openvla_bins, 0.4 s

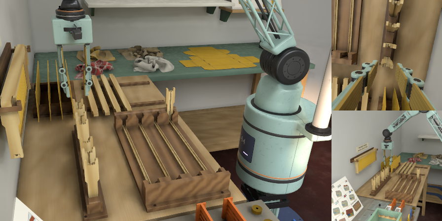R -305 -76 1141, -4 90 42, -95 10 -30, 47. Base. Camera 621, 4 -90 -42

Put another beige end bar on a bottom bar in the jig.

127 150 138 128 128 128 68 128 128 128
